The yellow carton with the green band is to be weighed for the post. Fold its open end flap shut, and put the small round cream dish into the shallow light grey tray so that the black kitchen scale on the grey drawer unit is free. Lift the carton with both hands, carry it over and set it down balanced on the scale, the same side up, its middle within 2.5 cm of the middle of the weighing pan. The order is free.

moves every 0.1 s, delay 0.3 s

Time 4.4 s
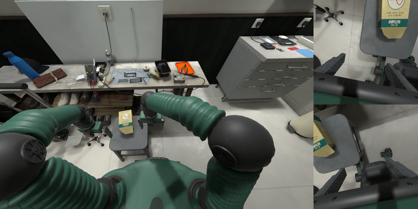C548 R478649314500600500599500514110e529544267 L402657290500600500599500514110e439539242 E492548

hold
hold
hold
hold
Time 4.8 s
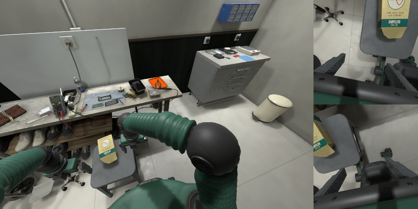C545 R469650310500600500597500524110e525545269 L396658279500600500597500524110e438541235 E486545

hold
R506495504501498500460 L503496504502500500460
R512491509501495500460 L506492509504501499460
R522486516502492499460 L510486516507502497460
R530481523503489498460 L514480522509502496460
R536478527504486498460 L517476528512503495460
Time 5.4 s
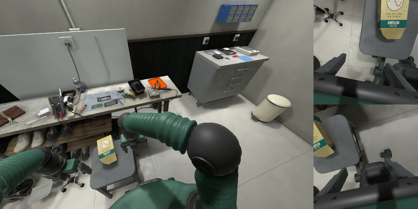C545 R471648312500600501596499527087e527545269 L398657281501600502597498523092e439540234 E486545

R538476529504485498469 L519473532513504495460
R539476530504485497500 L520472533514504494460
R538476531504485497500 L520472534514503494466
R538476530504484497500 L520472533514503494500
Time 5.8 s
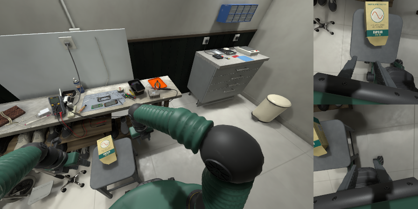C545 R485640323502600506589496545030e533542265 L404648293508598518598489518034e443540231 E486545

R538476530505485497500 L519472533515504494500
R538476530505485497500 L520471533515504494500
R538476530504485497500 L520471533514503493500
R538476530504484497500 L520471533514503494500
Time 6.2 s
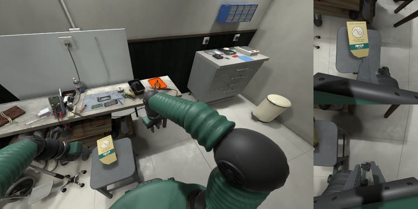C545 R503629338504599514575488565028e538541263 L413635309519590539597477508000e445539228 E486545

R537476530504484497500 L519471532514504494500
R537476530504485498500 L519470532515504494500
R537476530505485498500 L519471532515504494500
R535477528505486497500 L518473529513503494500
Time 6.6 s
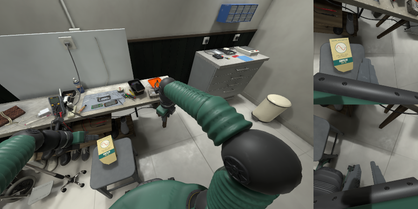C545 R519619351504598520557482580028e540541263 L421623323529579554595467498000e446539228 E486545

R532479525504487497500 L515476525511502495500
R524484519503490498500 L511482518509502496500
R516490513502493499500 L507489511506501498500
R507494505 L503494504
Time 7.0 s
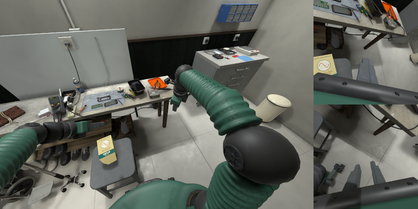C545 R532611361502597525542476588028e543542267 L427614334536567564592462488000e445539230 E486545

R502497501 L501497500501500499500
hold
R500499499
hold
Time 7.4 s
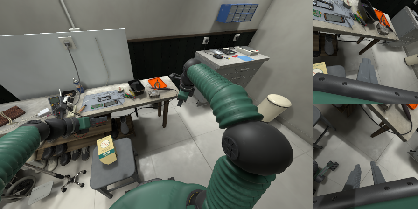C545 R536609365501596527536475590028e543542268 L429611337538563567591461485000e444539230 E486545

hold
R500498498 L500498498
R500497498 L500497498
hold
hold
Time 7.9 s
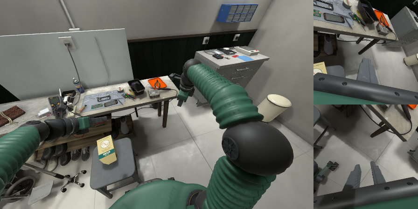C545 R536608364502596527536474590028e543542268 L429611336538563567591460485000e444539230 E486545

hold
B500497500
B500490501
B501479502
B502467502
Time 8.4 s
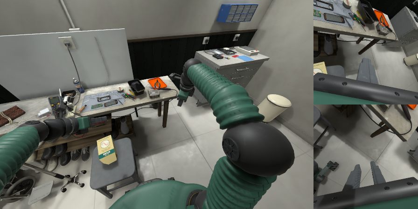C545 R536608364502596527536474590028e544542268 L429611336538563567591460485000e445539230 E486545

B502457503
B502449504
B502443504
B503439504
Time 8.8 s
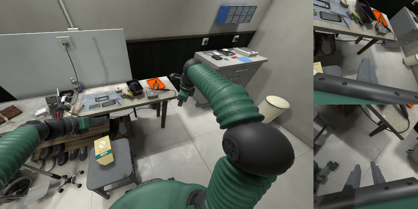C545 R537608365502596527536474590028e548542269 L430611337539563567590460485000e450539231 E486545

B503436505
B503435505
B503436505
B503440504
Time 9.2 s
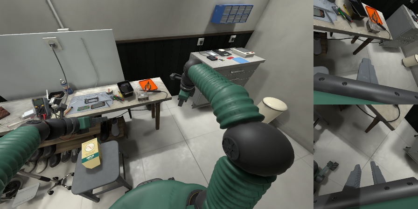C545 R537608364502596527536474590028e548542269 L430611337538563567591460485000e449539231 E486545

B502445504
L499499499 B502452504
B502460503
B501470502
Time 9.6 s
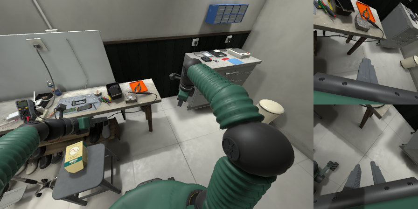C545 R536608364501596527536475590028e543542268 L429611336538563567591461486000e444539230 E486545

B501481501
B500492500
B501497500
B503496500
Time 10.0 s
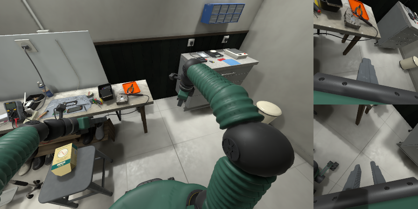C545 R535608364501596527536475590028e541542267 L428611336538563567591461486000e442539230 E486545

B506492500
B508488501
B510484501
B513481500
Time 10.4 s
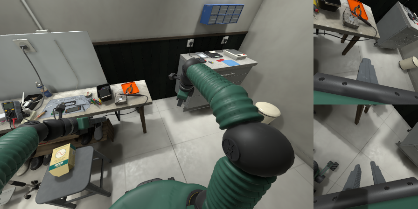C545 R536608364502596527536474590028e544542268 L429611337539563568591460485000e445539231 E486545

B515478500
B517476501
B519473501
B522469501
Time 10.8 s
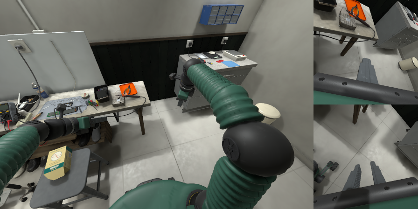C545 R536608364502596527536474590028e544542268 L429611336538563568591460485000e445539230 E486545

B524466501
B526463501
B527461501
B529458501
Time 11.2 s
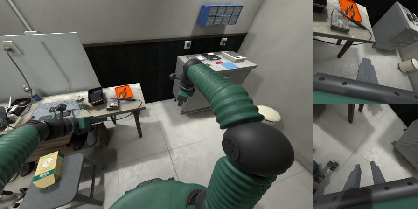C545 R536608364502596527536474590028e544542268 L430611337538563567591460485000e445539230 E486545

B531455501
B532453501
B534451501
B536449501
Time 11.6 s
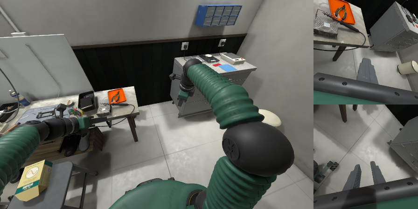C545 R536608364502596527536474590028e544542268 L430611337538563568591460485000e445539231 E486545

B537447502
B537446502
B539444501
B540443501
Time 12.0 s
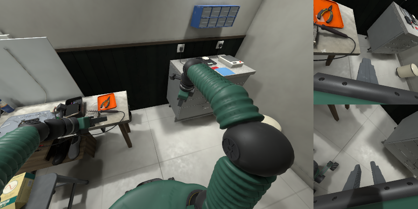C545 R536608364502596527536474590028e546542271 L429611336538563567591460485000e447539233 E486545

B541441502
B541441502
B541440501
B542439501
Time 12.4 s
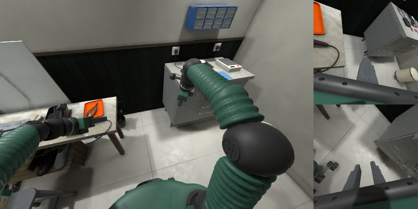C545 R536608364502596527536474590028e544542268 L429611336538563567591460485000e445539230 E486545

B543439502
B543439502
B542439501
B542439501
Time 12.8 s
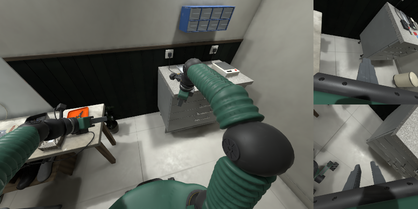C545 R536608364502596527536474590028e546542271 L429611336538563568591460485000e447539233 E486545

B542440502
B541440502
B541441501
B540442501
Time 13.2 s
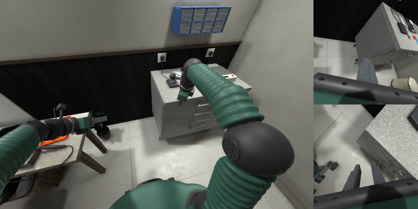C545 R536608364502596527536474590028e546542271 L429611336538563567591460485000e447539233 E486545

B539443502
B539445502
B538446501
B536448501
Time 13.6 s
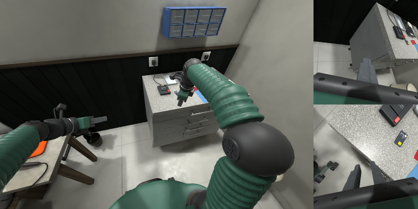C545 R536608364502596527536475590028e546542271 L429611336538563567591460485000e447539233 E486545

B534450501
B533452501
B532454501
B530457501
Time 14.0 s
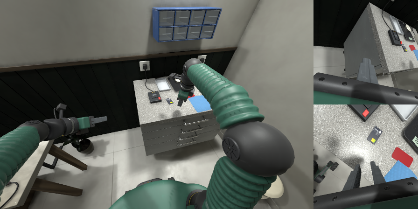C545 R536608364501596527536475590028e543542268 L429611336538563567591460485000e444539230 E486545

B528459501
B527462501
B525464501
B523467501
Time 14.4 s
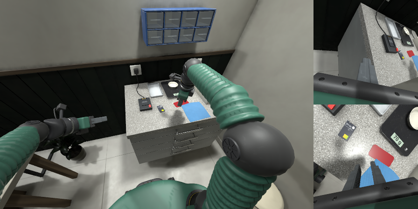C545 R536608364501596527536475590028e545542270 L429611336538563567591461486000e446539232 E486545

B520470501
B518474501
B516477501
B514480500
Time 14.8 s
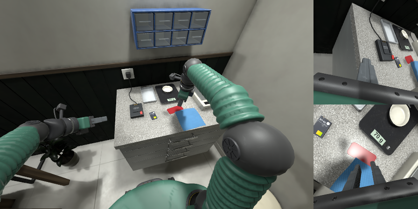C545 R536608364501596527536475590028e543542268 L429611336538563567591461486000e444539230 E486545

B512483500
B510487500
B507490500
B504494500
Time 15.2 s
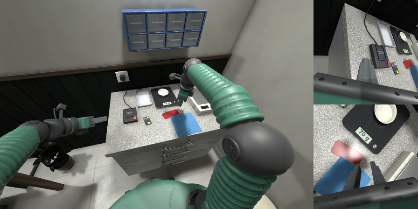C545 R536608364501596527536475590028e544542268 L429611336538563567591461486000e445539231 E486545

B502497501
hold
hold
hold
